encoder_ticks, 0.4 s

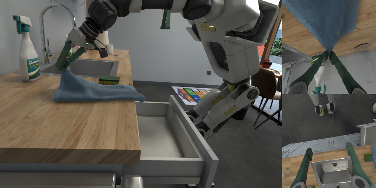R joints 164 3 -91 98 -83 42 -172, 432 6 1194, 0 0 -100, 0 100 0, 124. L joints 130 31 -123 36 -36 23 86, 916 491 1011, 63 -10 -77, 39 90 21, 2. Torso joints 404. Camera 677 1175 1164, -10 -93 -34, -99 8 8
3909,2079,1008,3168,1099,2526,89,124,3530,2401,653,2453,1637,2312,3029,2,404

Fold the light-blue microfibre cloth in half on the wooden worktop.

3909,2080,1008,3167,1099,2526,89,124,3530,2398,653,2465,1639,2285,3029,0,404
